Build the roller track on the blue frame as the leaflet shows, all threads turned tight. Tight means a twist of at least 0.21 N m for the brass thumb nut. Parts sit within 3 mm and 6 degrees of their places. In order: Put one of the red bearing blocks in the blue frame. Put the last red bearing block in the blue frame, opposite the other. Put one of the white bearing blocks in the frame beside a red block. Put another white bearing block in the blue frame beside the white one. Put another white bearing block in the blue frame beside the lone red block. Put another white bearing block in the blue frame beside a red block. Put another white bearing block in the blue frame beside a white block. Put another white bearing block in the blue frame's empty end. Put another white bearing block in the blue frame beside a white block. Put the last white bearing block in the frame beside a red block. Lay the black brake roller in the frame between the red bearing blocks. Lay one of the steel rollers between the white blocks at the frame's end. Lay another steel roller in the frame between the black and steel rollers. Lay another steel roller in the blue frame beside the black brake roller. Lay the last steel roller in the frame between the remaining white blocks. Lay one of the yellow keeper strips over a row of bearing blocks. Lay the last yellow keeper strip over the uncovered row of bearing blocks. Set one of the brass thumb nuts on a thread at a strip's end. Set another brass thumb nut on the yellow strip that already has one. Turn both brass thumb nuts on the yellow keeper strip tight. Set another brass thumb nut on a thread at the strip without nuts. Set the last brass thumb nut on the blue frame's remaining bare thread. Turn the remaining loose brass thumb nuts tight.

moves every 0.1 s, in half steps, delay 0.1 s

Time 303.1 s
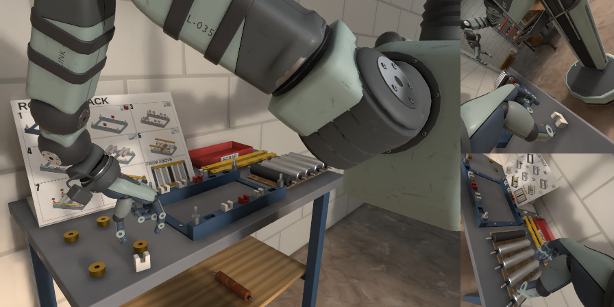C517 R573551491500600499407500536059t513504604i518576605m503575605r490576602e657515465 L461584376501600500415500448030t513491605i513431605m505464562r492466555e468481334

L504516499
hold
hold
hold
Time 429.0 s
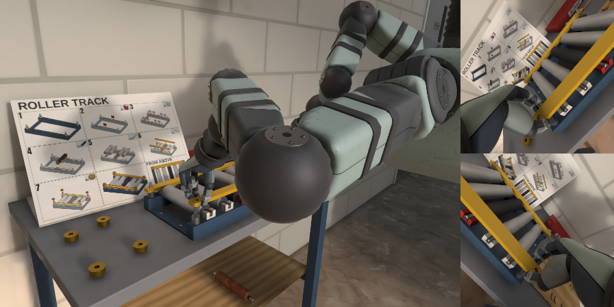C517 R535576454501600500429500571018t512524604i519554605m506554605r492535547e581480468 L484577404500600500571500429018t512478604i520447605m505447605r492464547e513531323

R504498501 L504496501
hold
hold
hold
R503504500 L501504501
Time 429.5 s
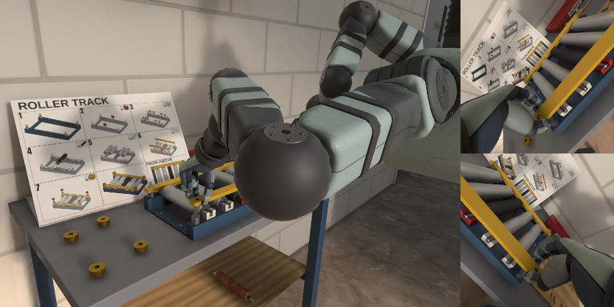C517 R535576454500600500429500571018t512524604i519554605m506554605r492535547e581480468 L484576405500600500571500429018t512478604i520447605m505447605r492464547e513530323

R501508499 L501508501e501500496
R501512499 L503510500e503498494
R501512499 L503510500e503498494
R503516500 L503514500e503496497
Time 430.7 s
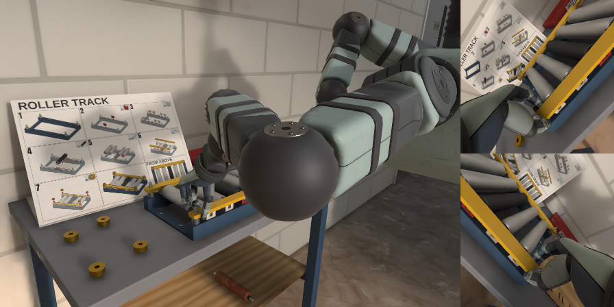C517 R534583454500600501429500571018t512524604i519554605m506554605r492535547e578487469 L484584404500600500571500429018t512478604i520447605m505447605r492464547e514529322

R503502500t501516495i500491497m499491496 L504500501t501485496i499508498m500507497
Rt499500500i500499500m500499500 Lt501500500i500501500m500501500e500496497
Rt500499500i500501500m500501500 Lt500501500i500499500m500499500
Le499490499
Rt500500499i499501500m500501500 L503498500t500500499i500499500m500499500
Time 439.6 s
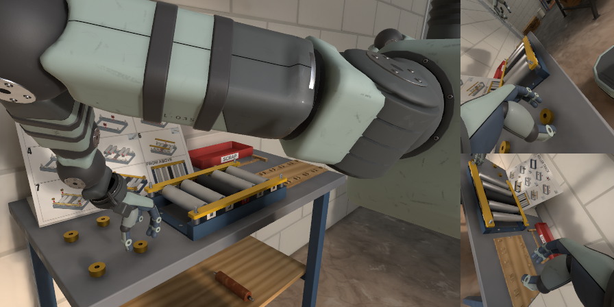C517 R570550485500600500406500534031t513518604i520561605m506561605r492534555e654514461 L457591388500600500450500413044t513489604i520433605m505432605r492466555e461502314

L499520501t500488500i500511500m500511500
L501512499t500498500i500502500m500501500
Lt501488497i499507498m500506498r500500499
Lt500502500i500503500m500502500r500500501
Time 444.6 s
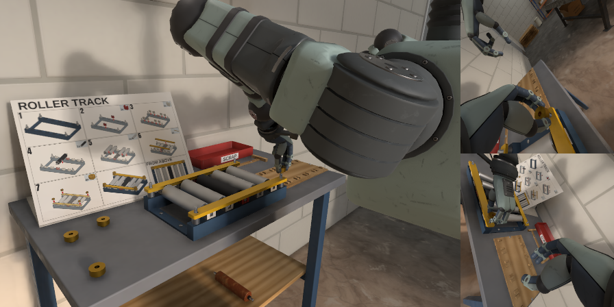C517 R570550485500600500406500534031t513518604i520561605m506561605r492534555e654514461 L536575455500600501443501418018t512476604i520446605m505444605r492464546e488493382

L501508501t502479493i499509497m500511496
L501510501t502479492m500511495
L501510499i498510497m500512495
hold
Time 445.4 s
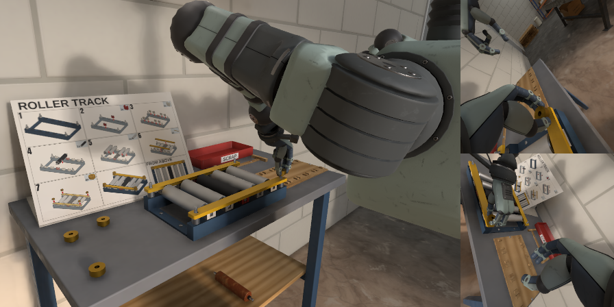C517 R570550485500600500406500534031t513518604i520561605m506561605r492534555e654514461 L536577456500600501443501418018t513476604i519446605m505444605r492464546e487496383

L500484497
L500484497
L500488497
hold
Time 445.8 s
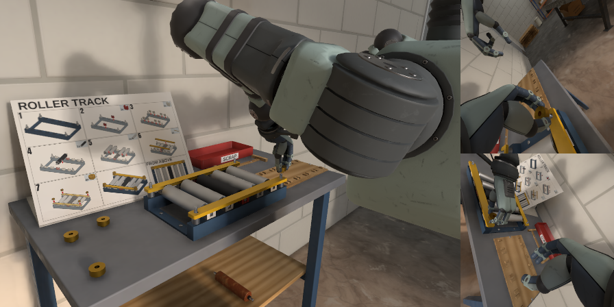C517 R570550485500600500406500533031t513518604i520561605m506561605r492534555e654514461 L536574456500600501443501418018t513476604i519446605m505444605r492464546e488494383

hold
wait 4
L500506497
L501512499
L501514499
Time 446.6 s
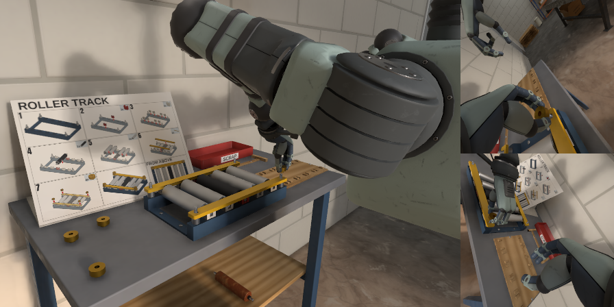C517 R570550485500600500406500534031t513518604i520561605m506561605r492534555e654514461 L536576456500600501443501418018t513476604i519446605m505444605r492464546e488495383

L500510497
L501506496
hold
hold
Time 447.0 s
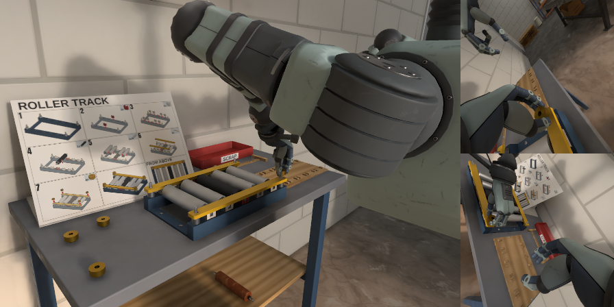C517 R570550485500600500406500534031t513518604i520561605m506561605r492534555e654514461 L536578456500600501443501418018t513476604i519446605m505444605r492464546e488496384

hold
L499492499
L499486499
L499482499
L500484497
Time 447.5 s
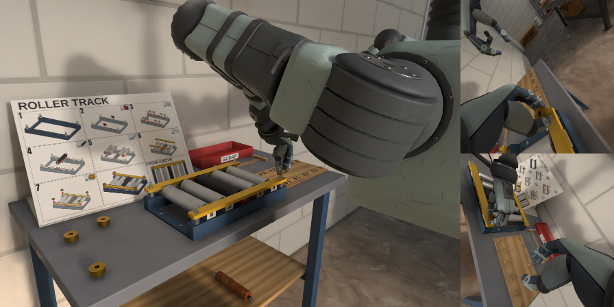C517 R570550485500600500406500534031t513518604i520561605m506561605r492534555e654514461 L536576456500600501443501418018t513476604i519446605m505444605r492464546e488494383

L500490497499500499500
hold
L500498497
hold
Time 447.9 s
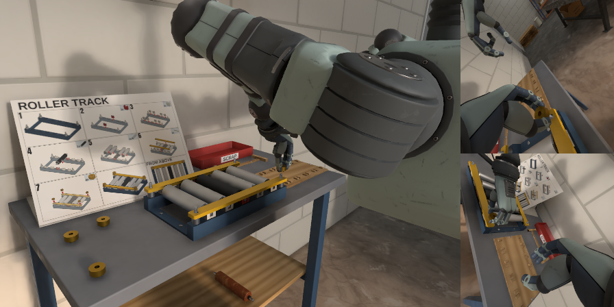C517 R570550485500600500406500534031t513518604i520561605m506561605r492534555e654514461 L536575456501600500443501418018t513476604i519446605m505444605r492464546e488494383

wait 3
L500502497503500500500
L500508500t501480493i499510497
L500512500501500499500
L501512499
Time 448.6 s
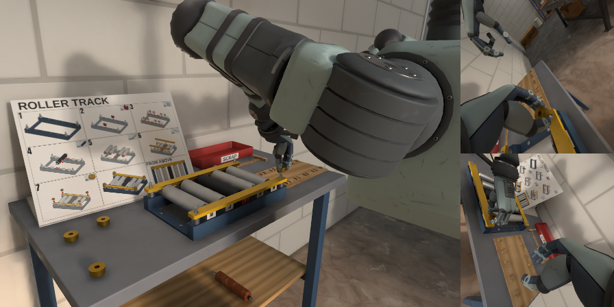C517 R570550485500600500406500534031t513518604i520561605m506561605r492534555e654514461 L536576456501600501443502418018t513476604i520446605m505444605r492464546e488495383

L500510497
L500510497
Lt500481493i499509497m500511496
hold
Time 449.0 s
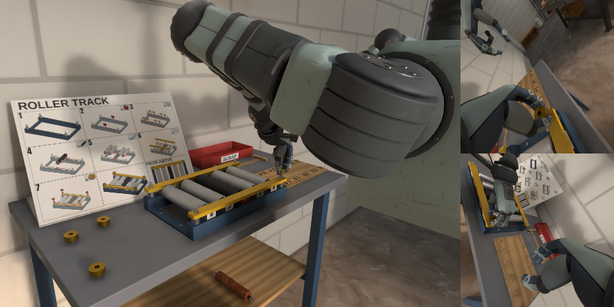C517 R570550485500600500406500533031t513518604i520561605m506561605r492534555e654514461 L536577457502600502443502418018t513476604i520446605m505444604r492464546e488496384

hold
L500502494t501479493
L500498494499500501500
L500498494
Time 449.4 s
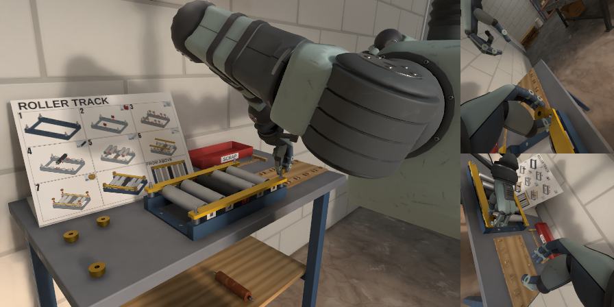C517 R570550485500600500406500534031t513518604i520561605m506561605r492534555e654514461 L536577457502600501443502418018t512476604i520447605m506444604r492464546e488495384

hold
hold
hold
hold
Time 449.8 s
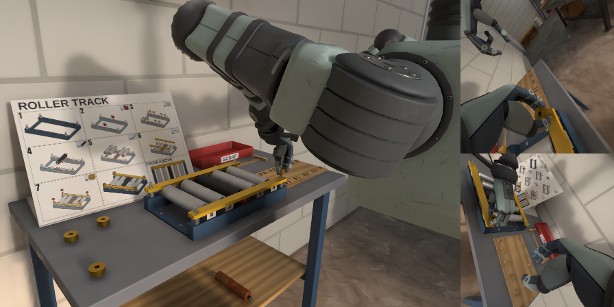C517 R570550485500600500406500534031t513518604i520561605m506561605r492534555e654514461 L536577456501600501443501418018t512476604i521447605m506444605r492464546e488495383

hold
Lt503479493
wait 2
L500494497501500501500
L500494497501502504500
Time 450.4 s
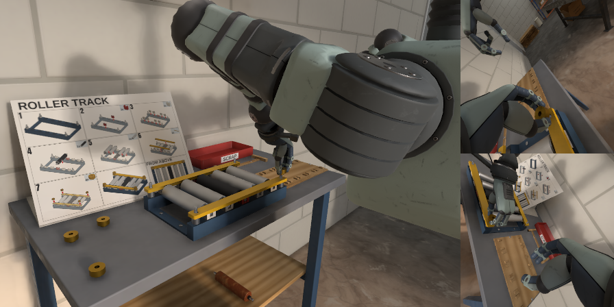C517 R570550485500600500406500534031t513518604i520561605m506561605r492534555e654514461 L536577456501600501443501418018t513476604i521447605m506444605r492464546e488495383

L501496496503500506500
L501500496501500504500
L501504496
L500508497501500501500
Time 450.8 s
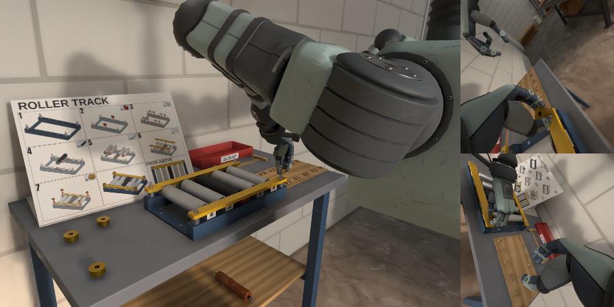C517 R570550485500600500406500534031t513518604i520561605m506561605r492534555e654514461 L536576456498600502443500418018t513476604i521447605m506444605r492464546e489494384

hold
hold
Lt503480493i498508497
hold
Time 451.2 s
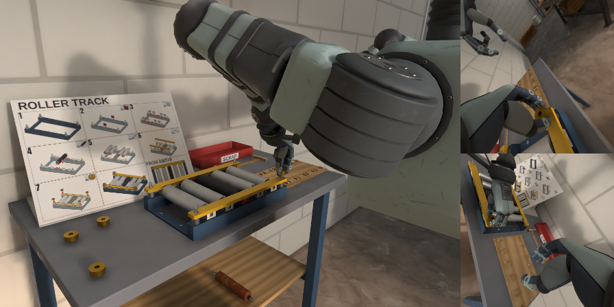C517 R570550485500600500406500534031t513518604i520561605m506561605r492534555e654514461 L536577456498600502443501418018t513476604i521447605m506444605r492464546e489494384

hold
L500504497
L500508497t502478492i498510497m499512495
L500508497500508500500
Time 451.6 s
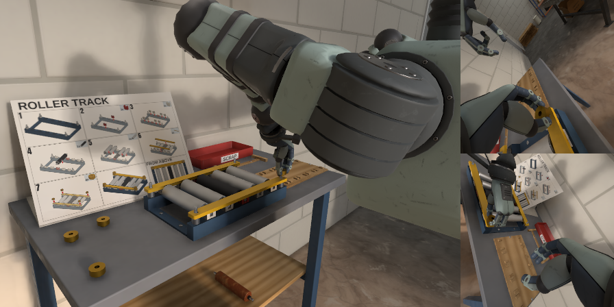C517 R570550485500600500406500534031t513518604i520561605m506561605r492534555e654514461 L536578456498600502443501418018t514476604i520446605m506444605r492464546e489495384

L501502496500518500500
L501500496500538500500
L500502497500558500500
L500502497500576500500
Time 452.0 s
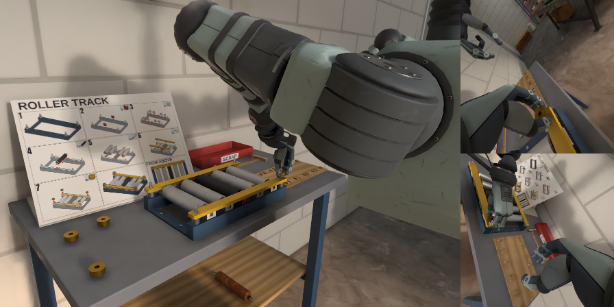C517 R570550485500600500406500534031t513518604i520561605m506561605r492534555e654514461 L536579456498600503428500431018t515476604i520446605m505445604r492464546e489496385

L500500497500586500500t500478492m500510496
L500500497499590499500
L500500497500586497500
L501500496501556499500t498478492
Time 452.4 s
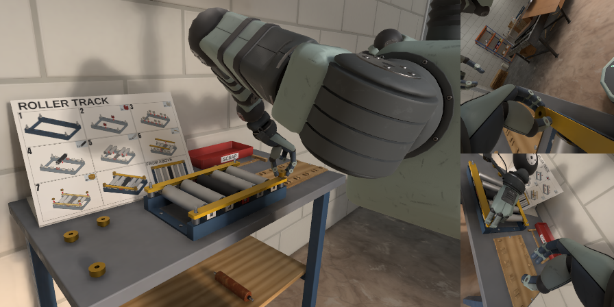C517 R570550485500600500406500534031t513518604i520561605m506561605r492534555e654514461 L536579456499600503403500477018t515476604i520446605m504445604r492464546e495498390

hold
L501500496500504500500
hold
hold
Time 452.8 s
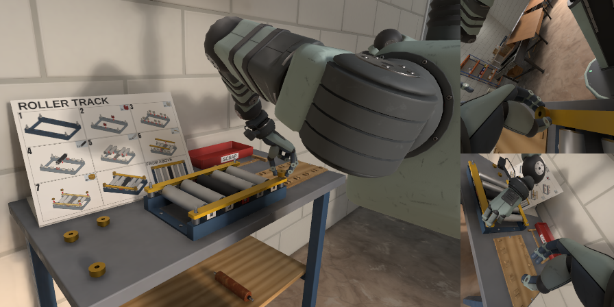C517 R570550485500600500406500534031t513518604i520561605m506561605r492534555e654514461 L536579456501600503400501501018t514476604i520447605m504445604r492464546e500500393

L503502497t499484495i499506498m500507497
Lt499494498i500502499m500503499
Lt500501500i500499500m500499500
hold
Li500499500m500499500
L500500497t500499500i500498500m500499500
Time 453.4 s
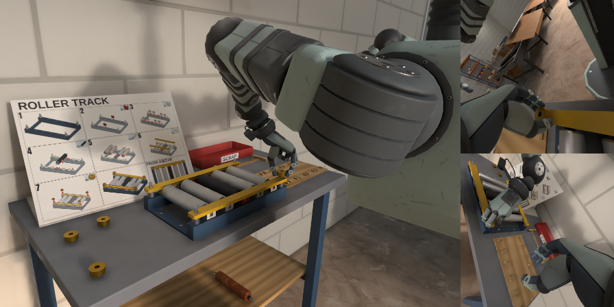C517 R570550485500600500406500534031t513518604i520561605m506561605r492534555e654514461 L536579456501600503400501501022t514479604i520446605m504444605r492464546e500500393

L500496497t500502500i500497500m500497500
L500494497t499506500i500493501m500493501r500501502
L500486497t499511500i500490501m500490501r500502505
L499474496t499510500i500489501m501490501r500502506
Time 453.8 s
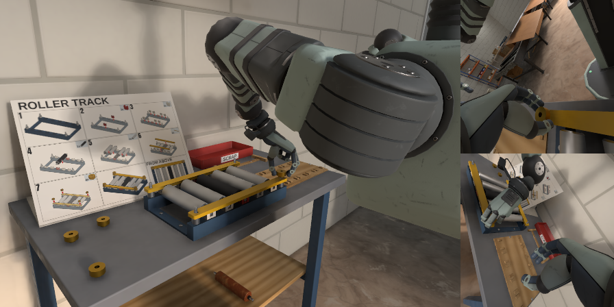C517 R570550485500600500406500534031t513518604i520561605m506561605r492534555e654514461 L536578456501600503400501502033t514485604i520439605m504438605r492465548e500499393

L494460494500498500500i500492500m501493500r500502506
L486454486500496500500t499502500r500501504
L465464464500488500500r500500503
L442478444500480500500e435468446
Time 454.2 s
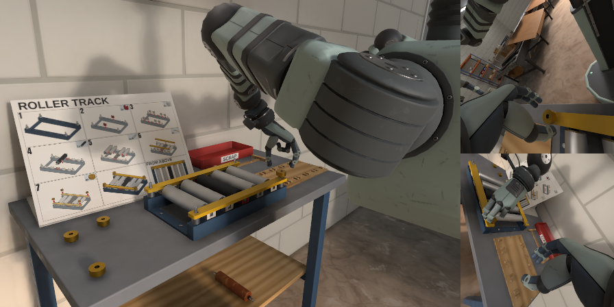C517 R570550485500600500406500534031t513518604i520561605m506561605r492534555e654514461 L534571454501600503400501499047t513491604i520431605m505431605r492467554e499495391

L421490426500474500500e420472427
L410494414500472500500e420472413
L407498409499470501500e427476406
L409498410497470500500
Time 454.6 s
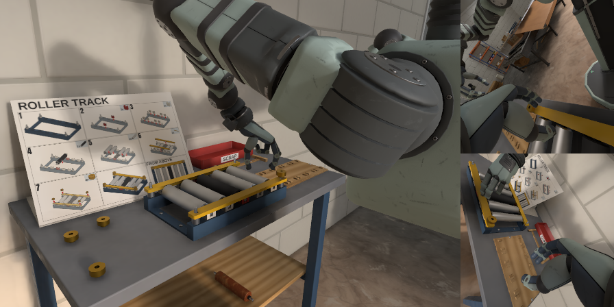C517 R570550485500600500406500533031t513518604i520561605m506561605r492534555e654514461 L515569436500600503403500477047t512490604i520431605m505431605r492466555e479486370

L407498412497468500500
L409498413499468499500
L407498412500470500500
L407500412499470501500
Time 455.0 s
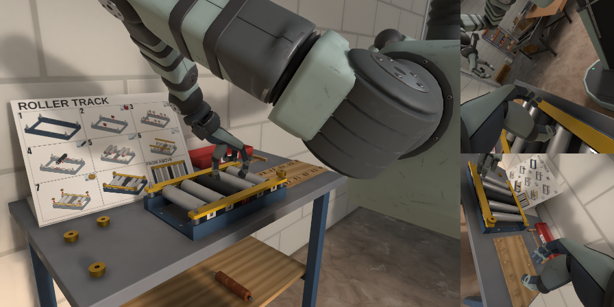C517 R570550485500600500406500534031t513518604i520561605m506561605r492534555e654514461 L498569420500600502409501458047t512490604i520431605m505431605r492466555e471484354

L407500412497470500500
L406500413499470499500e484510398
L406498413500470500500e489514401
L407498412497468500500e498512407
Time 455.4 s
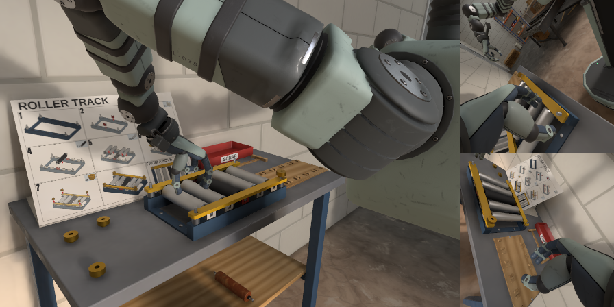C517 R570550485500600500406500533031t513518604i520561605m506561605r492534555e654514461 L475569400499600502423501437047t512490604i520431605m505431605r492466555e466485326

L407498412497470500500e505512417
L406500413499470501500
L407502414499470501500
L412510419499470499500
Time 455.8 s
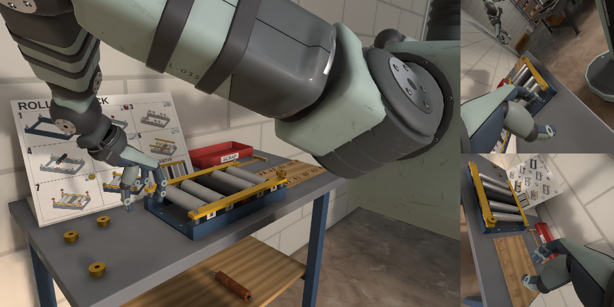C517 R570550485500600500406500533031t513518604i520561605m506561605r492534555e654514461 L458569384499600501437500423047t512490604i520431605m505431605r492466555e467487312

L427536432499476499500
L448562450499482501500
L472578472499490501500
L489578489
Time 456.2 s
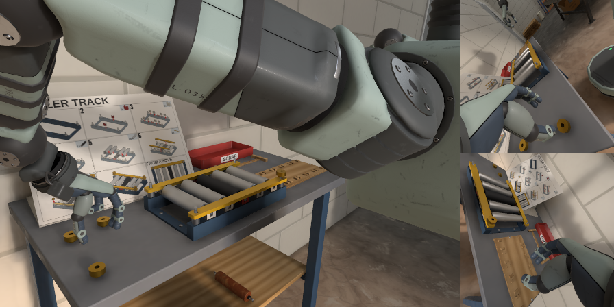C517 R570550485500600500406500534031t513518604i520561605m506561605r492534555e654514461 L444580370500600500450500413047t512490604i520431605m505431605r492466555e466494304

L500558497
L503536500
L503516500
hold
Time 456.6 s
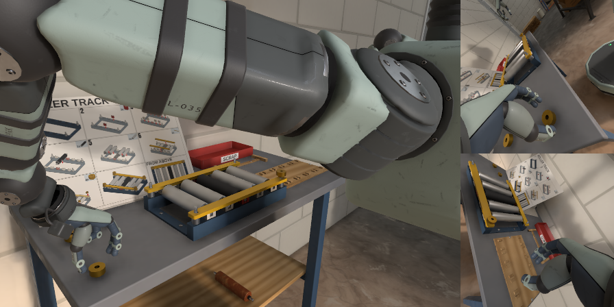C517 R570550485500600500406500534031t513518604i520561605m506561605r492534555e654514461 L443590370500600500450500413047t512490604i520431605m505431605r492466555e464498307

L501500499
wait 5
L503498500
hold
hold
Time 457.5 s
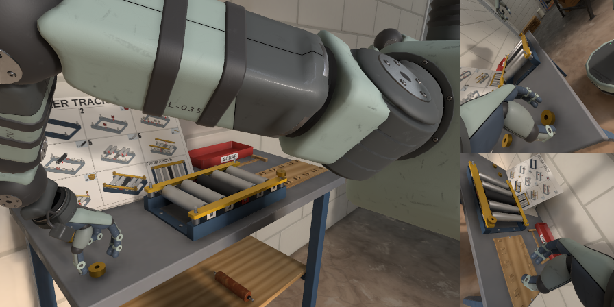C517 R570550485500600500406500534031t513518604i520561605m506561605r492534555e654514461 L443590370500600500450500413047t512490604i520431605m505431605r492466555e464498307

hold
L497506497t500496500i500503500m500504500
L496514496t500493500i500507500m500507500
L497520497t500490500i500510500m500510500
L499520499t500489500i500511500m500511500
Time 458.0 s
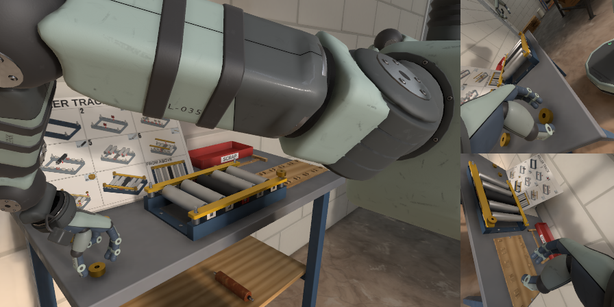C517 R570550485500600500406500534031t513518604i520561605m506561605r492534555e654514461 L443592370500600500450500413038t512486605i520435605m505435605r492466555e464499308

L501512499t500498500i500502500m500502500
L501504499t501488497i499506498m500506498r500500499
Lt500499500i500503500m500502500r500500501
Lt500497500i500504500m500505500r500500501
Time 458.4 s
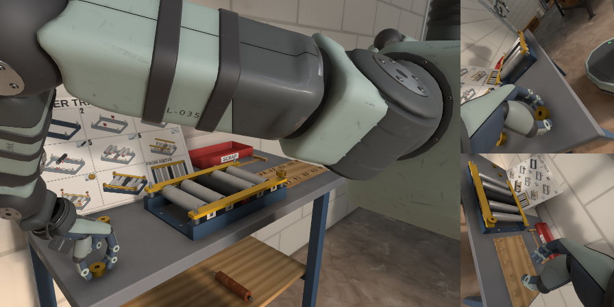C517 R570550485500600500406500534031t513518604i520561605m506561605r492534555e654514461 L443594370500600500450500413022t513477604i519443605m505442605r492466555e463500309

Lt500496499i500501500m500503499r500501500
Lt502481494i499506498m500508497r500500498
Lt503470488i498511496m499513494
L501496499t503470487i498513496m499514494r500500497
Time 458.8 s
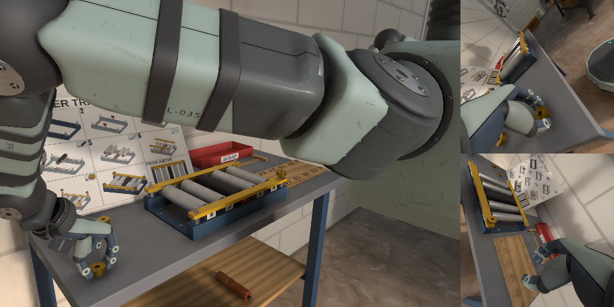C517 R570550485500600500406500534031t513518604i520561605m506561605r492534555e654514461 L443594370500600500450500413019t513476604i520445605m506443605r492466555e463501309

L501486499t503470487i498515495m499517493
L501470499r500500498
L501444499t503472488i499515495r500500498e510482482
L504420501t502473489i499513496m500515494r500500498
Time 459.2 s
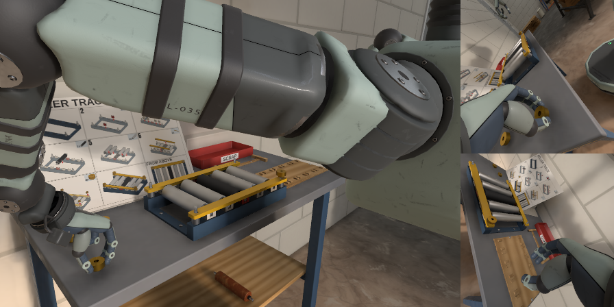C517 R570550485500600500406500534031t513518604i520561605m506561605r492534555e654514461 L442588370500600500450500413018t513475604i519445605m505444605r492466552e464498307

L514406509t502476490i499511496m500513494r500500498
L531406520500502500500t501479492i499509497m500512495r500500498
L555428541500504500500t501481494i499508498m500511496r500500498
L579458560499506499500t501483494i499507498m500510496r500499498
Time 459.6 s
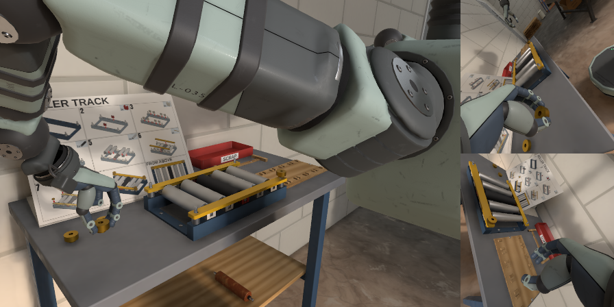C517 R570550485500600500406500534031t513518604i520561605m506561605r492534555e654514461 L449570375499600500449500414018t513476604i520445605m505444605r492466549e468490303

L593482571499506499500
L598494577501506499500t501485495i499506498m500509496
L601500577501506499500t501484495r500499499
L598502574501506499500t501482494i499508498m499511496e488492562
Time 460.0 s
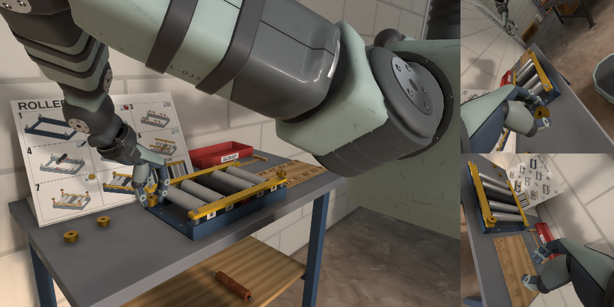C517 R570550485500600500406500534031t513518604i520561605m506561605r492534555e654514461 L466568389500600500446500416019t513476604i520445605m506444605r492465548e468487309

L584512563t501479492i499509497m499512495
L566524550503504500500t502477492i498510497r500499499
L541528530i498511497m500514495
L520524511t502476491
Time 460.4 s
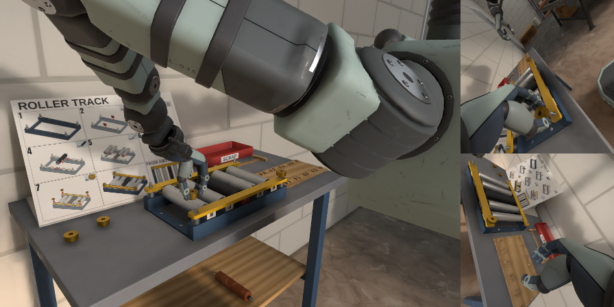C517 R570550485500600500406500534031t513518604i520561605m506561605r492534555e654514461 L482572402500600500443500418018t513476604i520446605m505444605r492464547e466486322

L504514501
L500504497t502478492i499510497m499513495
Lt502480493i499509497m499512495
Lt501482494i499508497m499511495
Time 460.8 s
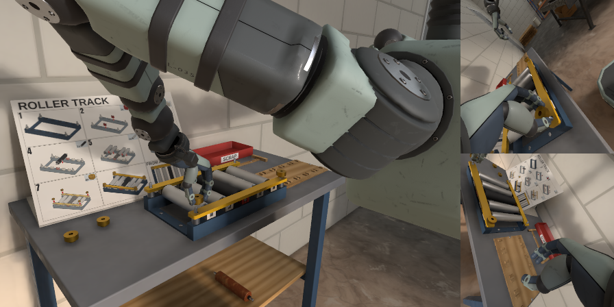C517 R570550485500600500406500533031t513518604i520561605m506561605r492534555e654514461 L483575403500600501443501418018t513476604i520446605m506444606r492464546e465487325

Lt501484495i498507498m499510496
Li499506498
hold
Li499507498
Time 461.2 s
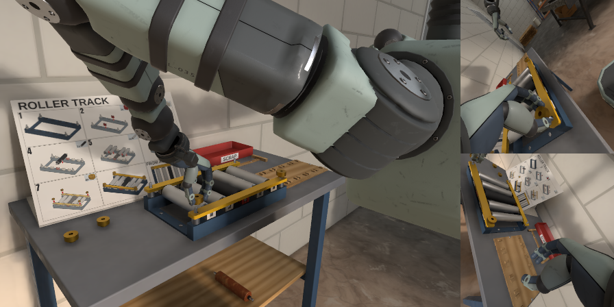C517 R570550485500600500406500534031t513518604i520561605m506561605r492534555e654514461 L483574403500600501443501418019t513476604i520446605m505444605r492464546e465487325

Lt502482494
hold
L500500497t502480494i499508498m500511496
L497506497t502480493
L494512497i499509497m499512495
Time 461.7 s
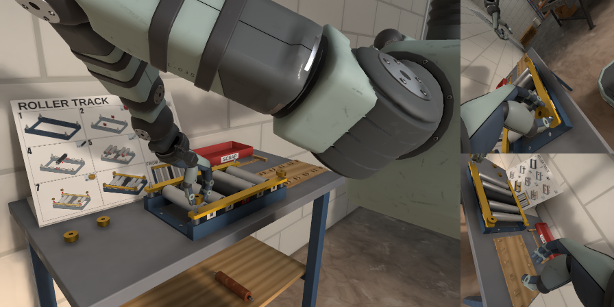C517 R570550485500600500406500534031t513518604i520561605m506561605r492534555e654514461 L483575403500600501443501418018t513476604i520446605m506444605r492464546e465488325

L497514497
L500512497t502482494i498508498m499511496
L501508499
hold
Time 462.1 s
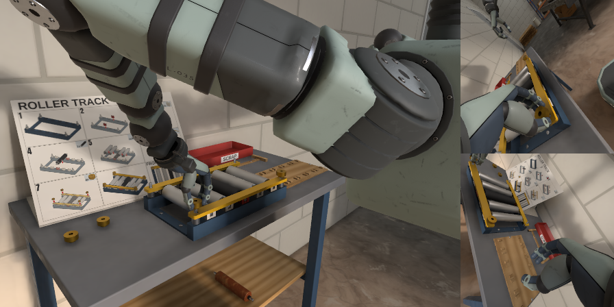C517 R570550485500600500406500534031t513518604i520561605m506561605r492534555e654514461 L483578403500600501443501418018t513476604i520445605m505444605r492464546e464489326

L500498497501500501500
L500498497t501483494m500510496
Lt501484495i499507498
Lt500484495
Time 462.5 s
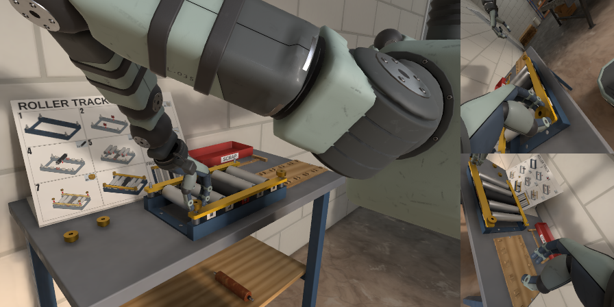C517 R570550485500600500406500534031t513518604i520561605m506561605r492534555e654514461 L483578403500600501443501418019t513476604i519445605m505444605r492464546e464489326

hold
L501504499
L501508499501502499500
L500506497501508499500m500509496
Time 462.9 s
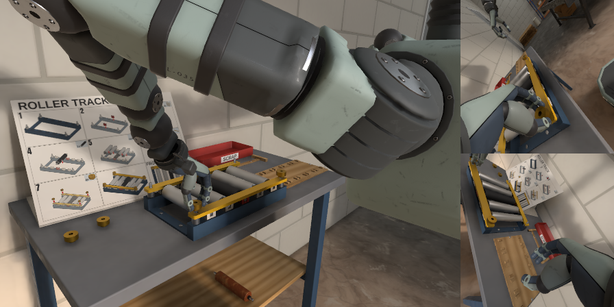C517 R570550485500600500406500534031t513518604i520561605m506561605r492534555e654514461 L483578403500600501443501418019t513476604i519445605m505444605r492464546e464489326

L499502499500518500500m500509497
L499502499500538500500t501483495
L500502497500558500500t500482494i499508497m500510496
L500502497500582500500
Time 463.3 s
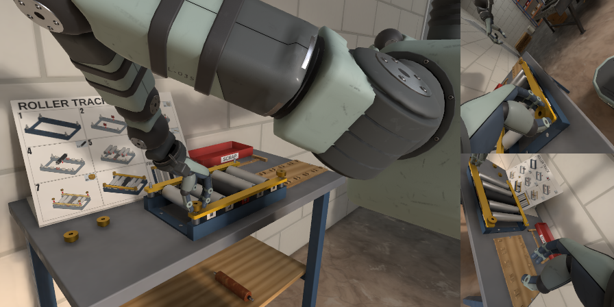C517 R570550485500600500406500534031t513518604i520561605m506561605r492534555e654514461 L483579403501600502428502431019t513476604i519446605m505444605r492464546e464488332

L499502499500602500500
L499502499500612500500t501481494
L500502497500614500500t501479493i499509498m500511496
L500502497499614499500t501478492i499509497m500512495
